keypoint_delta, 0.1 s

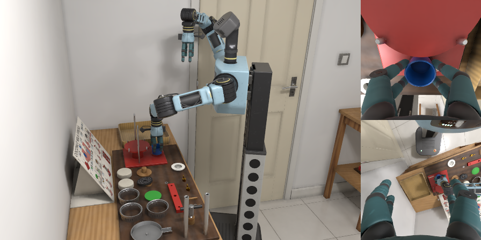R 45 429 1839, 0 100 0, -13 0 -99, 112, tips 19 -66 131, 19 66 131, -19 66 131, -19 -66 131. L -122 899 1676, 0 100 0, -22 0 98, 41, tips 19 27 130, 19 -30 131, -19 -29 131, -19 28 131. Base. Camera 967, 0 40 92, 100 -1 0

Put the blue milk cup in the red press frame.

R500500500 L500505501504500485497500514t500490498i500517496m500517495r500484496
